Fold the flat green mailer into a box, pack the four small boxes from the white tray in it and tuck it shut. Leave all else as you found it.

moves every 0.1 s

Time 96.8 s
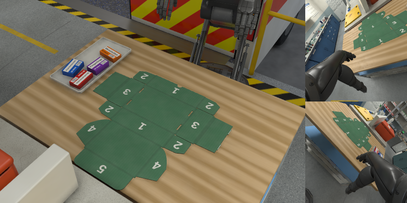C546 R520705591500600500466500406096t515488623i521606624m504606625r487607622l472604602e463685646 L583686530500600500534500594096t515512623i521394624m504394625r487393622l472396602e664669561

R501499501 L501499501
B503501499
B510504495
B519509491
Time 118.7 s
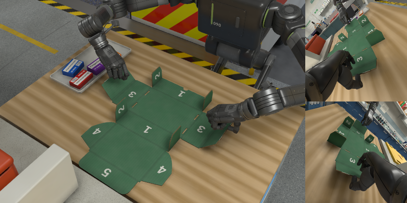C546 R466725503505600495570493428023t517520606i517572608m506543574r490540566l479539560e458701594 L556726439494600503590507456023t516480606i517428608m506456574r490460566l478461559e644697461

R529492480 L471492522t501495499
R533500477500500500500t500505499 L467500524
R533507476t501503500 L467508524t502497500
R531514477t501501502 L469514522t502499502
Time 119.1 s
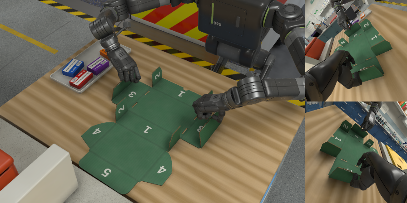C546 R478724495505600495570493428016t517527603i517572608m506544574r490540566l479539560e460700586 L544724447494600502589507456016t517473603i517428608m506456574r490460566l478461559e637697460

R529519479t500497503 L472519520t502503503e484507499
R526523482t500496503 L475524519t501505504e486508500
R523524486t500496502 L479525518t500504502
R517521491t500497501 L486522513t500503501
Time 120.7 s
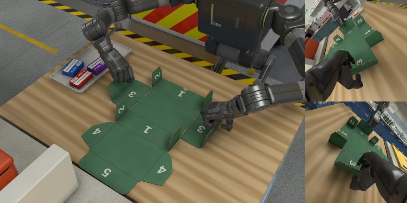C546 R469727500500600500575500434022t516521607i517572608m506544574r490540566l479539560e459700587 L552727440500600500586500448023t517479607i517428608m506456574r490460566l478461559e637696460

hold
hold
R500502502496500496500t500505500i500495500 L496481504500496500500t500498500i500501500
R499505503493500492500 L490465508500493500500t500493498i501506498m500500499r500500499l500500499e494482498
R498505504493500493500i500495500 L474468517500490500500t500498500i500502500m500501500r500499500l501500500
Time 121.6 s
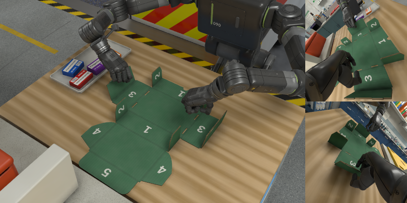C546 R469729501508599493575489435012t518527607i518564608m506543574r490540566l479539560e459703590 L534720451501600500594500467008t517469605i518437605m506457572r490460565l479461558e627692459

Rt500504500i500495500 L463531522m500500502e474512503
Ri500495500 L466539520e475515504
Rt500504500i501495500 L469538518
Rt500504500i501495500 L479531513
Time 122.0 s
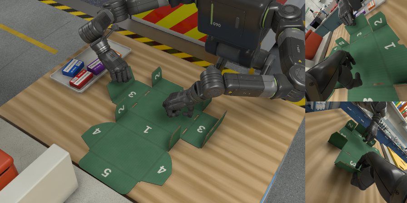C546 R469729501508599493575489435005t517531607i518558608m506543574r490540566l479539560e459703590 L520733458501600501595500469017t517475606i517431608m506456574r490459566l479461560e617697461

Rt500504500i501495500 L490523507
Rt500504499i500495499 L498517502499499501500
Rt500499499i500499499 L500515501
Rt501504497i501495497m500500499r500500499l500500499 L501511501
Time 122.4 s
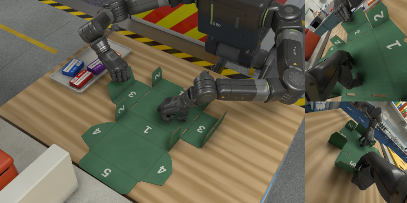C546 R469728501508599493575489435000t517534607i519553608m506543574r490540566l479539560e459703590 L517740460499600500595501470016t517475606i517432607m506457574r490459566l479461560e615701462

Rt502512493i503489493m500500497r500500497l501500497 Li500499501
Rt503520488i504483487
Rt503520487i504484487m500500497r500500497
Rt503521487i504482487m500500497r500500497l501500497
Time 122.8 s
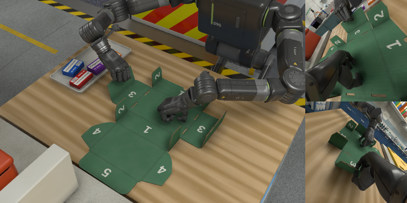C546 R469729501508599493575489435000t518536605i520551606m506544572r491540563l479539557e459704590 L517740460499600500595501470016t517475605i517431606m506457574r490459566l479461560e615701462

Rm500500497 Lt500500502i499499502
R500498500m500500497r500500497
R502492498503500504500t503521486i504482486m500500497r499500497l500500498 Li499498503
R505485495507500508500
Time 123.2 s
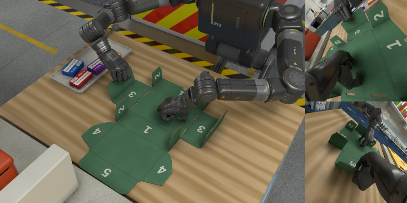C546 R469728501507600494575490435000t518536606i520550607m506545569r491540560l479539554e459703589 L517740460499600499595501470016t517475606i517432607m506457574r490459566l479461560e615701462

R511474490507500508500m500500497r500501497l500501498
R517466487e502477479 Lt500500502
R522463484m500500497r500501498
R526464482501501501500i504482484m500500498r499501499l500501499 Li499497503
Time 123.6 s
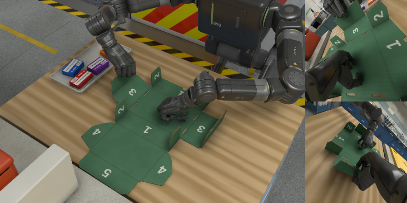C546 R475717497500600500576500435000t517536606i520550608m506546566r491541557l479540552e460695581 L516740460499600500595501470016t517475606i517432607m506457574r490459566l479461560e615701462

R531472478504501504500 Lt500500502
R535481475508500509500m500499498r500501499
R535492475511500513500
R533499477512500515500 Li499496504
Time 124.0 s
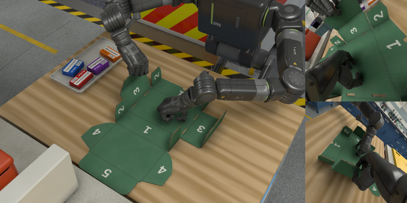C546 R486710488490599509575513435000t517537606i520550608m506545564r490542556l479541551e465688568 L516740460499600499595501470016t517475606i517432607m506457574r490459566l479461560e615701462

R522502485509500512500m500500499r500502499l500501499
R511502493
R497500503499500498500 Lt500500502
R488497509494500493500
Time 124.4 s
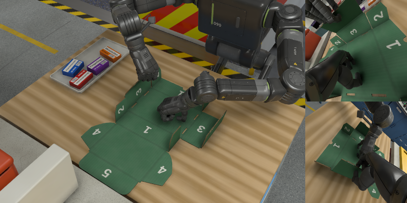C546 R491710485481597516573525436000t517537606i520550608m506545563r490543556l478542551e469685560 L516740460499600500595501470016t517475606i517432607m506457574r490459566l479461560e615701462

R482496513492500490500
R481496514491499490500 Li499495503
R487497510494499492500e490507520
hold
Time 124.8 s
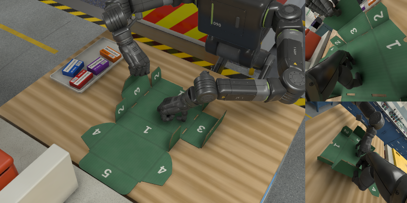C546 R485710489492599506575510435000t517537606i520550608m506545563r490543556l478542550e464689569 L516740460499600500595501470016t517475606i517432607m506457574r490459566l479461560e615701462

Lt500501502
Ri504481482
Li499494504
Rt502513492i503488490
Rt500502499i500498499 L502510501500501499500
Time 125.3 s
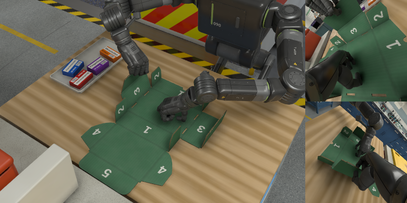C546 R485710489493600506575509435000t517537606i519550608m506545563r490543556l478542550e464689570 L516740460499600500595501470016t517475606i517431607m506457574r490459566l479461560e615701462

Rt500499500i500501500
R500499500t500498500
R502498499499503499500t500498499i500502500 L504502502
R508494496497508497500t500497499i500502500 L508482502
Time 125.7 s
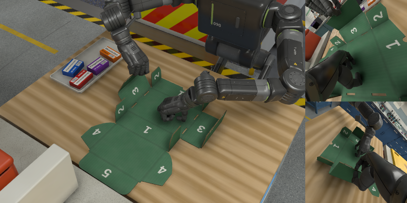C546 R485709489494600505574508433000t517534606i519552608m506545563r490543556l478542550e464689570 L517739460499600500595501469017t517475608i517430609m506457574r490459566l479461560e615701462

R514489493495514495500t501493500i499511500m500499503r500498502l500499502 L516464504i499494503
R518486492494516495500t500489501i498515500m500498507r500499504l500499503 L528454509500501500500t500500499i500499500e523478494
R521491489494517496500t499486501i497518499m500498507r500498507l501498506 L541457515500503500500i501504497e534480494
R526506480496516498500t498487503i498517499m500499507l500499503 L546463518500504500500i501505497e537484496
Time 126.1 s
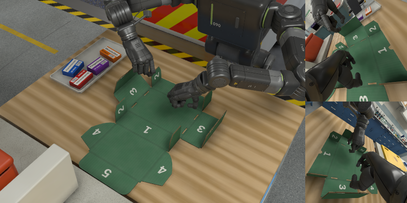C546 R492705484501600499558499419020t517521607i517569608m506543570r490541561l478540555e463689572 L528724464499600499594500467018t517476607i517428609m506457574r490459566l479461560e623694459

R531520471499516499500t498491502m500500505 L547469520501504500500t500500499e538489498
R534527466500516499500t499496500i499506500r500500502l500500502 L547480525501504499500
R533528466500516500500t500500499r500500502 L547493529501505499500
R531529466499515500500m500500501 L543503530500505499500
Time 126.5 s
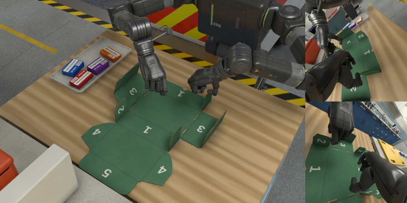C546 R504716471501600499540498408030t516516608i516578608m506543574r490541564l478540557e467692564 L546718473500600500592500462017t517476606i517430608m506457574r490459566l479461560e639692459

R529530467499514500500t500501499r500500502l500500502 L534507525
R528532467499513500500e521509472 L519506515
R524528472500511500500r500499501e520506476 L506502506501501500500
R514516483l501499501 L500500501
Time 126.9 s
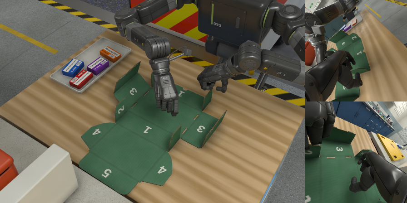C546 R515727459501600499525498403029t516516607i516578608m506543574r490541566l478540559e475695554 L552720478500600500591500460017t517476606i517430608m506457574r490459566l479461560e647693461

hold
hold
hold
R500500502
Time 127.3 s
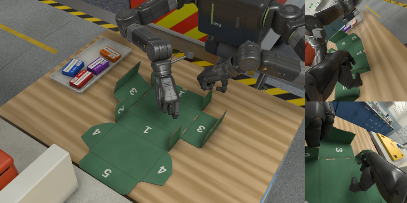C546 R515727459501600498524498403029t516516607i516578608m506543574r490540566l479539559e476696552 L552720478500600500591500459017t517476606i517430608m506457574r490459566l479461560e647693461

hold
hold
L499499501
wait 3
Rt500500501i500501501
Rt501497506i500505508m500501508r500499503
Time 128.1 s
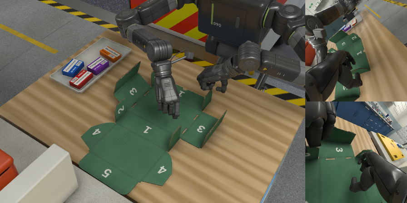C546 R515728459501600498525498403030t516516607i516578609m506543574r490540566l479539559e476696552 L552720478500600500591500459017t517476606i517430608m506457574r490459566l479461560e647693461

Rt502489514i501515516m499506527r499500520l501496509
Rt500479516i504523515m498532546r497520547l499505534
Rt496476509m499554541r497555552l495535548
Rt500484503i504510501m500554524r498561535l490563534
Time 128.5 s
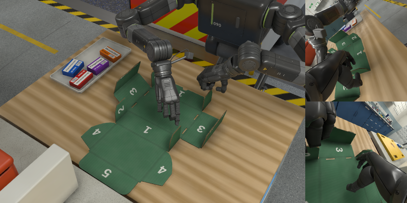C546 R515728459501600498525498403084t515493624i520603625m505582624r487572620l476554604e476696552 L552720478500600500591500459017t517476606i517430608m506457574r490459566l479461560e647693461

Rt500493499m499535505r500548509l492556511
Rt501497499i501502499m499516499r500519498l498530496
Rm499506499r500509498l501512495
Rt499498500l501507496
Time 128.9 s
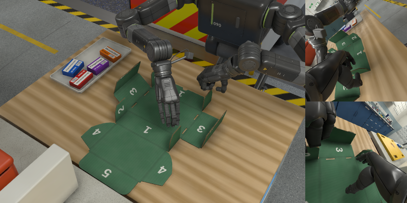C546 R515728459501600498525498403096t515489623i521602625m504606625r487605622l471601604e476696552 L552720478500600500591500459017t517476606i517430608m506457574r490459566l479461560e647693461

Rt499503501i500501500m500498500r500499500l501500500 Li500501500
R500501501t500511502i500496500m500492500r500491500l500494503 L500505501t500497500i500505500
R500505501t500510502i500491500m500487501r500488500l500495502 L499513501t500496500
R499508501t500507501i500489500m500487501r500489500l500496502 L499521502i501505500
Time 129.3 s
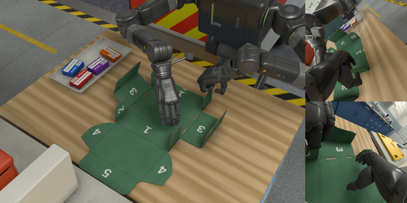C546 R515729459501600498525498403083t515497625i521595626m504596625r487596622l472596607e476696552 L552723478500600500591500459012t517473606i517434608m506457574r490459566l479461560e647694461

R499509501t500504500i500497499m500495500r500495500l500498501 L499522502500499500500t501497500i501505500
R499509501i500498500m500497500r500497500l500497501 L499516501i501505500
R500509501t500503500 L500508501t500498500i500505500
R499510500t500501500i500498500m500499500 Lt500497500i501505500
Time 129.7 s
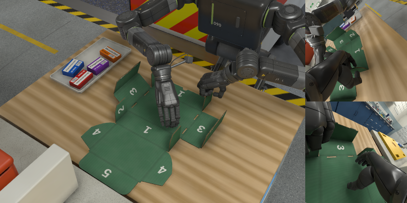C546 R515733459501600498525498403075t515501625i521591626m504592626r488592622l472593608e476699553 L552727478499600500592501460006t518470607i518440608m506457570r490459566l479461560e648697462

R499510500t500511500i500493500m500497499 Lt500496500i501505500
R500509500501499501500t500502500i501500500m500499500 Lt500496500i501505500
R500507500502499501500i500502500l501498501 Lt500496500i500505500m500499505
R500509500t500498500i500503500 Lt500497500i500505500
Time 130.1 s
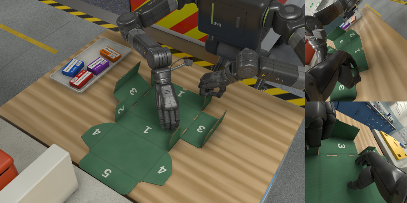C546 R515735458500600499525499403072t515504625i521590626m504590625r488592622l473592608e477700552 L552727478499600500592501460000t518465607i519446608m506457569r490459566l479461560e648697462

R500511501503500501500m500501500 Lt500497500
R499514501504500501500l500501500 Lt500497500i500501500
R499517501505500501500 Lt500496500
R499518502m500503501 L498500497501501498500t500496497i501506496m500499504r500500499l500500499
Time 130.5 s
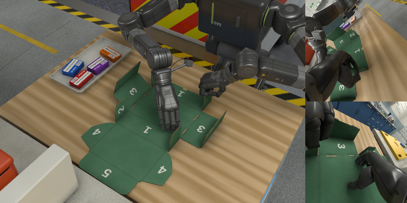C546 R515735458500600500525500403072t515502625i521590625m504588624r488592622l473592608e478700551 L552727478499600500592501460000t517463607i519447609m506457570r490459566l479461560e648697462

Ri500501500m500504501 L494494491503502498500t502489493i503513491m500499501r500500497l500500497
L488491484504503498500t502484488i504519486m500499498
R499518502m500504501 L485491478505504498500t502483488i504518485m500500497r500500497l501500497
Rt500501499m500505501 L482496473504504497500t503482489i505519486m500500497r500500497l501499498
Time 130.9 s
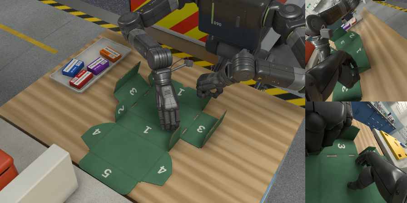C546 R515735458500600500525500403072t515503625i521591625m504589624r488592622l473593608e478700551 L548724473502600505590501456000t517462605i520448608m507456568r490460563l479461557e642696461

Rm500505502 L480502469505504497500i504518486m500500497l501499498e472498496
Rm500505502 L479510469505504497500m500500497r500500497l500500498
L480518469505504497500i504518487m500500497r500500497l500500498
Ri501499501 L483525473505504496500
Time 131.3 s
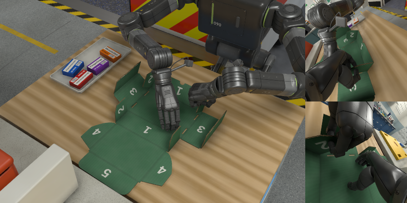C546 R515735458500600500525500403073t515503624i521591625m504590624r488592622l473592608e477700551 L541726463505599512587501451000t518463605i519449607m507456564r491460559l479460554e631696459

Rt500500501 L485529476505504496500m500499498r500499497l500499498
Rm500506503 L490527484503503497500
L495520492501502498500
Ri501500500 Lr499499499l500499498
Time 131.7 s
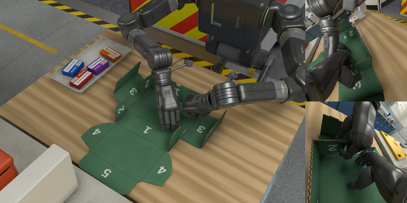C546 R515735458500600499525499403072t515502624i521590626m504589625r488592622l473592608e477700551 L537731458509598516586501448000t521463606i520449607m506454561r491459557l479459552e623698460

Rm500508502
Rt499501500
R499512503505500501500t499504500i500498500m500498501r500496500l500496501 Lt499481489r500499499
R500493504501501500500t500505500i500496500m500495501r500495500
R501474507499504499500r500495500l500496501e493486505
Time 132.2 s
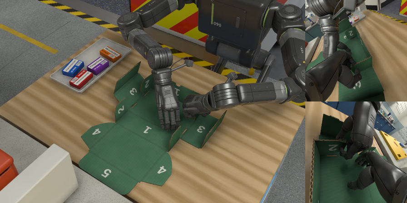C546 R515735458499600500525500403069t515505624i521589626m504589625r488588622l473589609e477700552 L537731457509598517586501448000t522463606i520449607m506455561r490457556l478458551e622698460

R502460512499511499500t500504500i500496500m500495500r500495500l500494500
R503457518501517500500t500504500i500496500m500495500r500495500
R504464521502520500500t500504500i500496500m500495500r500495500l500496500
R504469521503521500500t500504500i500496500m500495500r500495500l500495500
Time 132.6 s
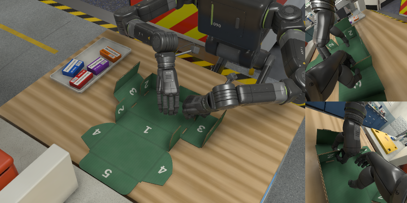C546 R516721463500600499506499400058t515510624i521584626m504581626r488583622l473583609e474692554 L537732457509598516586501448000t522463606i519449607m506455561r490457556l478458551e623698460

R505475522503521500500t500504500i500495500m500494500r500495500l500495500
R505481523503520500500t500504500i500495500m500494500r500495500
R507487524503520500500t500504500i500495500m500494500r500495500l500495500
R508491525503520499500t500504500i500495500m500494500r500495500l500495500
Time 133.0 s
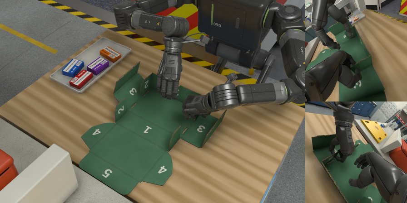C546 R518713472501600502479503402047t515514624i521578626m504574626r488576622l473577609e474686554 L537732457509598516586501448000t522463606i519449607m506455561r490457556l478458551e623698460

R511496526503520499500t500504500i500495500m500494500r500495500l500495500e503490497
R513501526503520499500t500505500i500494500m500494500r500495500l500495500e504493496
R515510527503521499500t500505500i500494500m500494500r500495500l500495500e505498494
R515517526502519499500t500505500i500494500m500494500r500495500l500495500
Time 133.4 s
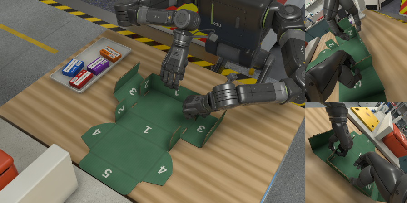C546 R523713482503600505453506412035t515519624i521571626m504567626r488570622l473571609e475683552 L537732457509598516586501448000t522463606i519449607m506455561r490457556l478458551e623698460

R509522517t500505500i500494500m500494500r500495500l500495500
R503521507500504500500t500505500i500494500m500494500r500495500l500495500
R500522501t500505500i500494500m500494500r500495500l500495500
R500520501t500505500i500494500m500494500r500495500l500495500
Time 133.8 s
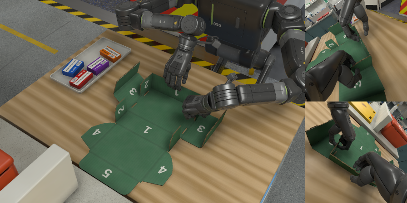C546 R525722486504600505445507417022t515525625i521564626m504560626r488564622l472564609e475687552 L537732457509598516586501448000t522463606i519449607m506455561r490457556l478458551e623698460

R500512501t500505500i500494500m500494500r500495500l500495500
Rt500506500i500494500m500499499r500495500l500495500
Rt500506500i500494500r500495500l500495500
Rt500506500i500493500r500495500l500495500
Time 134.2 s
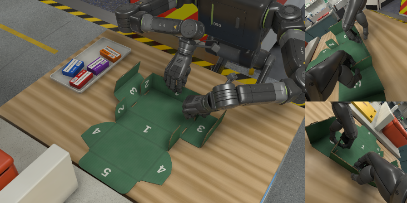C546 R525725486504600505445507417011t515532625i521558626m504558626r488558622l472558609e475689552 L537732457509598516586501448000t522463606i519449607m506455561r490457556l478458551e623698460

Rt500506500i500499499r500495500l500495500
Rt499506500i500499499r500495500
Rt499506500r500496500
R500501501t500506500r500500499
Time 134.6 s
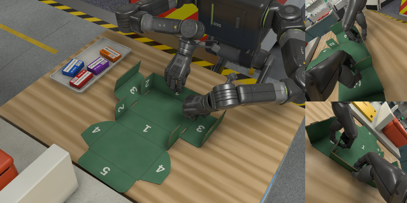C546 R525725486504600506445507417004t515538625i521557626m504558625r487553622l472553609e475689552 L537732457509598516585501448000t522463606i519449607m506455561r490457556l478458551e623698460

R500505501t500504499i500496499m500499500r500498499
R499509500t502519492i499488496m500494498r500497498l500499500
R498510498t504532483i499480492m500490496r501496498
R496509496t506538477i498477489m501490495r501494498
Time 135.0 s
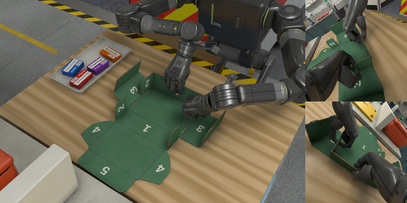C546 R525726486504600505445507417000t515541624i523554625m504554624r487552621l472553609e475690552 L537732457509598516586501448000t522463606i519449607m506455561r490457556l478458551e623698460

R495508495i497479490r501496498
R496507494t505540475m500494497r500498499l501499500
R496507496t506539477i496480490m500492497r501497499
Ri499479489m500492496
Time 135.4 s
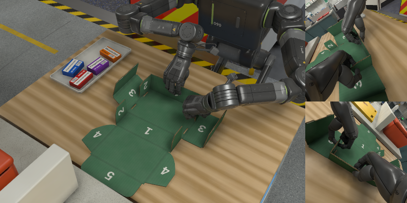C546 R524727484504600505445506417000t514541624i520553625m504553624r487553621l472552609e475691552 L537732457509598517586501448000t522463606i519450607m506455561r490457556l478458551e622698460

hold
hold
Lt498487493i502512492m500500501
Lt500497499i501503499
Lt500501500i500499500
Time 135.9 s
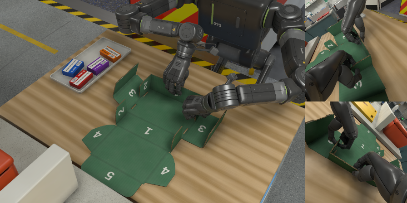C546 R524727484504600505445506417000t514540624i522552625m504553623r488552621l473552609e475691552 L537732457509598516586501448000t522463606i520450607m506455561r490457556l478458551e622699460

L501502503t500502500
L500483502496499502500t500502500i499497500m500500501
L499463500493498504500t500503501
L493454491490498506500t499507500i499491500m500501503r500501502l500501501e501475498
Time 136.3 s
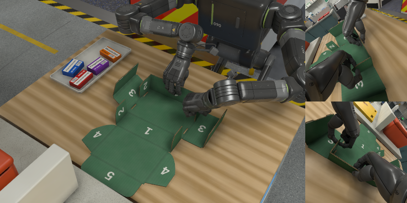C546 R524727484504600505445506417000t514540624i522552625m504552623r488552621l473552609e475691552 L537727457507599512586500449000t522466606i519447607m506455562r490457556l478458551e624696460

R499506500 L487464481490498505500t497512500i498485500m501503504r500503503l501502505e491476499
L478478469490497505500t496510501i498485501m501501506r500502506l500501504
L473490461490497505500t496505500m500500506r500501504l501502504
L470497457490497506500t498499500m500500506r500500503l500501504
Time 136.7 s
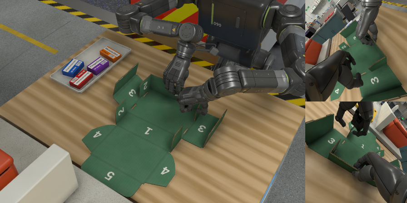C546 R524727484504600505445506417000t514540624i522552625m504552623r488552621l473552609e475691552 L530717446500600500588500452019t518477607i517432608m506456568r490460561l478460555e617689460

L469501457490497506500i500499500m500500506r500500502l501501504
L468506458490497505500r500500502
L469508460490497504500m500500503r500500502
L478506473493498503500r500500502l500500501
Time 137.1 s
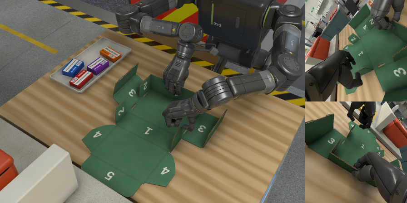C546 R524727484504600505445506417000t514540624i522552625m504552623r488552621l473552609e475691552 L518718429494599487590500456017t518475606i517431608m506456574r490460564l479461559e602687464

Lr500500502
Lr500500502
hold
hold
